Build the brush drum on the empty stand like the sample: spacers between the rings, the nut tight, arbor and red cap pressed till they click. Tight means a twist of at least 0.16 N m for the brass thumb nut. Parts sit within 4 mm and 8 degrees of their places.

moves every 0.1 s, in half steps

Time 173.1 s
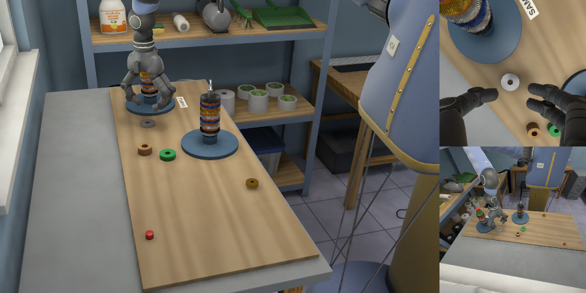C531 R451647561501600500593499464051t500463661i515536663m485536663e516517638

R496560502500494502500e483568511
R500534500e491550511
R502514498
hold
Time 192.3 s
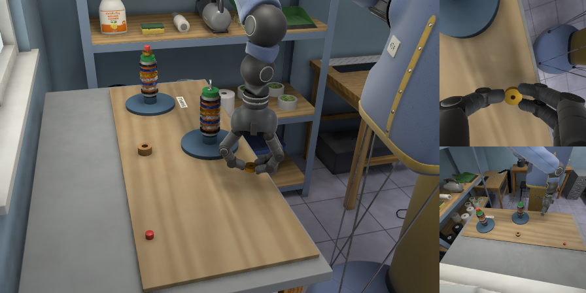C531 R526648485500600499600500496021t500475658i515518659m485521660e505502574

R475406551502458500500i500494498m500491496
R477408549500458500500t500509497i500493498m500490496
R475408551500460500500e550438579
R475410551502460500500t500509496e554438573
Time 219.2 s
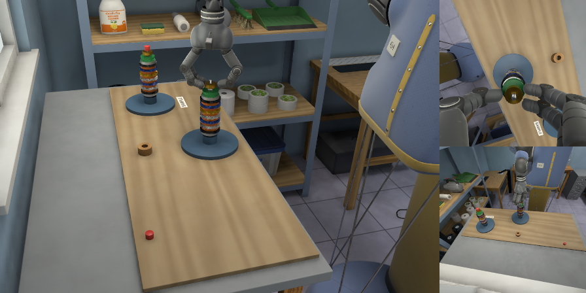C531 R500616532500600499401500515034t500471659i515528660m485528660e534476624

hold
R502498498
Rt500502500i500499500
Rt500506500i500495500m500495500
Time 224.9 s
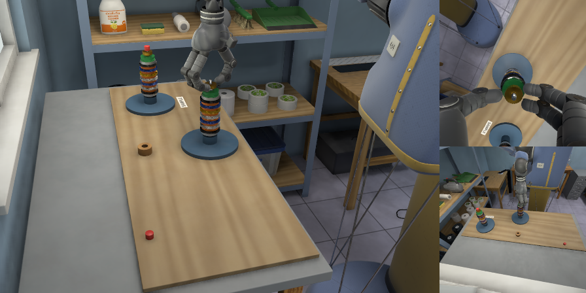C531 R500616533500600499430499428035t500470658i515528660m485527659e524498635

R502496498502402500500e504488494
R500498496500398502500t500501500
R500498498500398502500e506490500
R500498498500398500500
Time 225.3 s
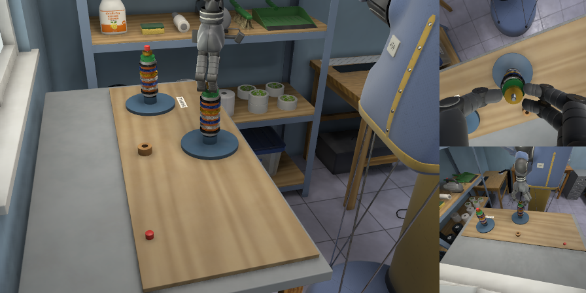C531 R500616532500600500496500400034t500471658i515527660m485528660e525495633

R500496498502400500500e504488496
R502498496500400502500
R502498496500398502500e506488496
R502498496500398502500
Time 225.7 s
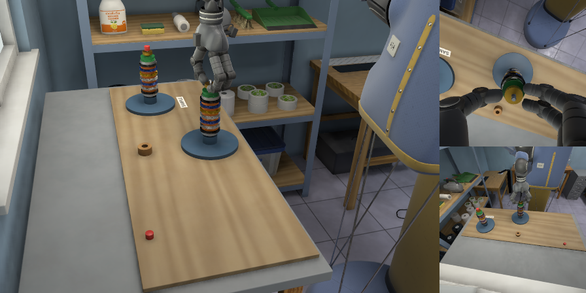C531 R499616532500600500563500423034t500471658i515527660m485528660e526493632

R502496496502398502500e506486494
R504496496502400502500
R504496496500400500500e506486494
R504498496500398500500
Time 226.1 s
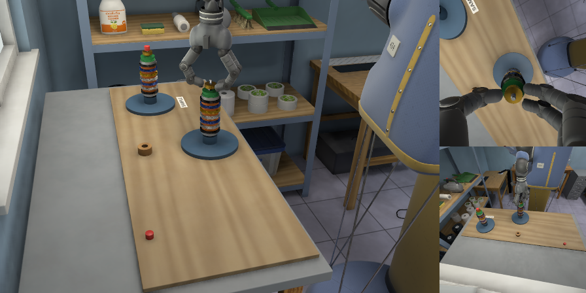C531 R499616532500600500599500484034t500471658i515527660m485528660e527489630

R502498498500400502500e506488496
R504498498500400502500
R504496498500398500500e506488496
R504498496502398500500
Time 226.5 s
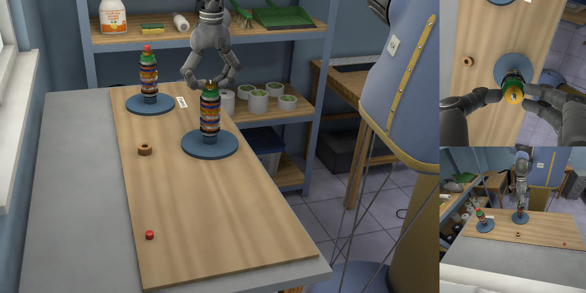C531 R500616531500600500584500554034t500471658i515527660m485528660e528486629

R504498496500400502500e508486492
R504498498500400502500
R504496500500398502500
R506496500500398500500e506488496
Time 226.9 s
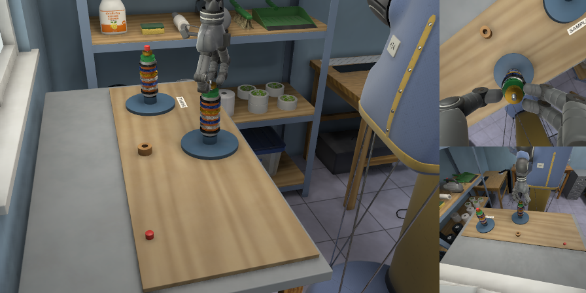C531 R500616531500600500527500596034t500471658i515527660m485528660e530483627

R504498500500400500500
R504496498500400502500e508486494
R504498498500400502500
R504496500500408502500e502502504
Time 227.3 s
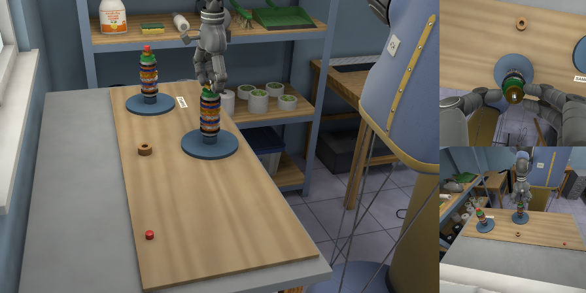C531 R500616531500600500457500590034t500471658i515527660m485528660e531479625

R504498500500428500500e491524517
R502498500500454500500
R502498500500478500500
R502496498
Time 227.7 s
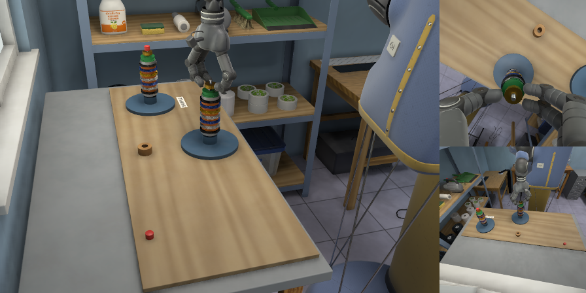C531 R500616532500600499433501574034t500471658i515527660m485528660e530482627

hold
hold
Rt500505500i500495500m500496500
hold
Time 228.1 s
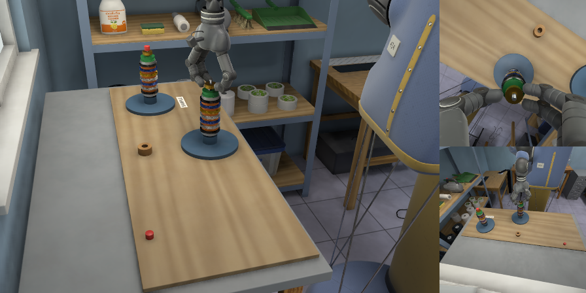C531 R500616532500600499433501574030t500473658i515525660m485526660e530482627

R502498498500502500500i500495500m500496500
Rt500503500i500495500m500496500
R502498498502504500500t500497500i500500499m500496501
R502498498502508500500t500497500i500501500m500496501
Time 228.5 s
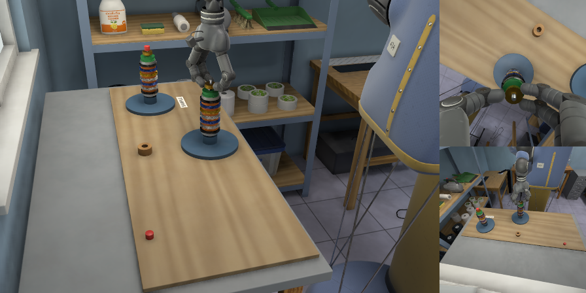C531 R500616532500600500435500576025t500474659i515523660m485522660e530482627

R504498498500514500500m500495500
R504496498500522500500t500503499i500498499m500498499
R502496498500540500500t500509497i500493498m500495497
R502498496500560500500t500513494i500489495m500491495
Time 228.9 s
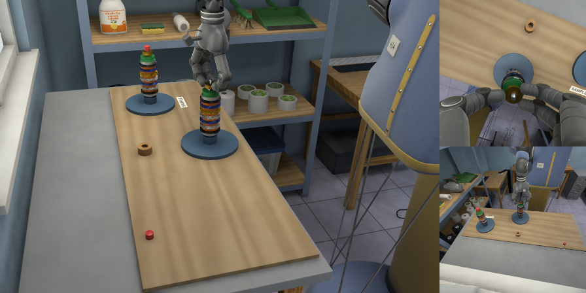C531 R500616532500600500453500588021t500476658i515521660m485520660e530483627

R502498496500580500500t500512494i500489495m500490494
R502498496500592500500t500512494i500489495m500488495e492518508
R500496496500598500500t500512495
R500496496500600500500m500489496e492516508
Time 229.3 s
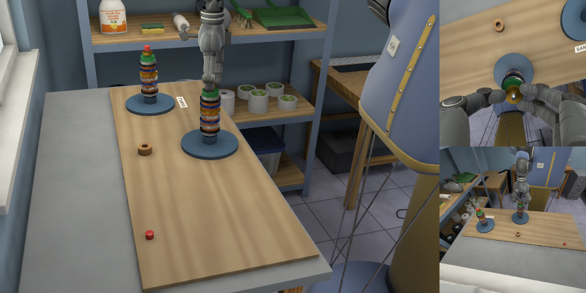C531 R500616531500600499517501599019t500478657i515521659m485519660e528486629

R500498498500602500500
R500498498500602500500e492518508
R500498498500602498500
R500498498500600498500e492516508
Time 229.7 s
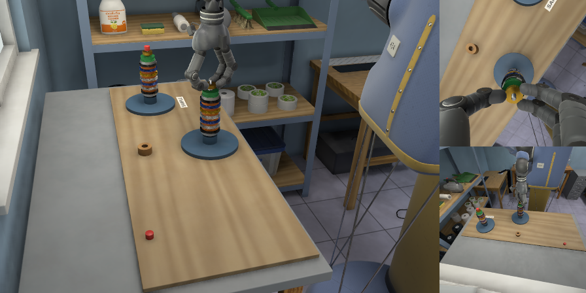C531 R500616531500600499578500562019t500478658i515521659m485519660e527489630

R500498500500600500500
R500498500500600500500
R500498500500602500500e494518508
R502498500500602498500
